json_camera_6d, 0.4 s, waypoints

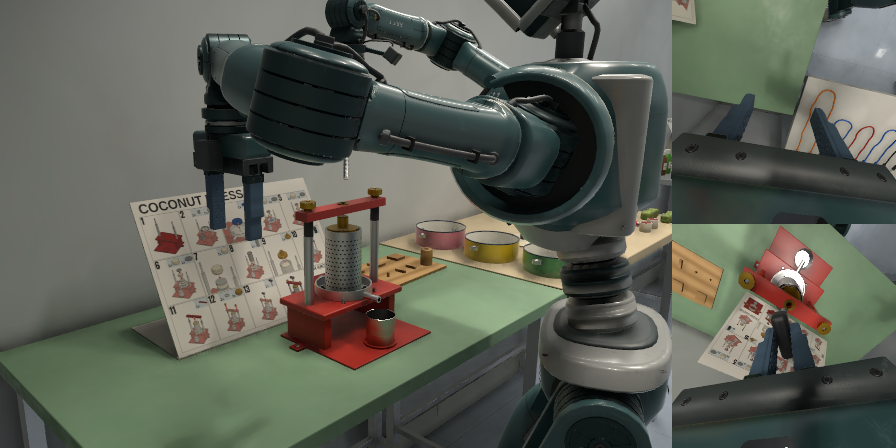R 21 -174 1101, 1 97 24, 0 24 -97, 17. L -132 1 777, 0 97 24, 70 17 -69, 70. Base. Camera 485, 0 -97 -24
{"right": {"position": [0.021, -0.174, 1.101], "rotation": [1.000, -0.006, -0.001, 0.000, 0.235, -0.972], "gripper": 0.017}, "left": {"position": [-0.132, 0.001, 0.777], "rotation": [0.714, -0.168, 0.680, 0.700, 0.169, -0.694], "gripper": 0.070}, "base": [0.000, 0.000, 0.000]}

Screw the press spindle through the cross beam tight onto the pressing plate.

{"right": {"position": [0.014, -0.145, 1.098], "rotation": [1.000, 0.000, -0.006, -0.006, 0.231, -0.973], "gripper": 0.009}, "left": {"position": [-0.132, 0.000, 0.777], "rotation": [0.714, -0.167, 0.680, 0.700, 0.169, -0.694], "gripper": 0.070}, "base": [0.000, 0.000, 0.000]}
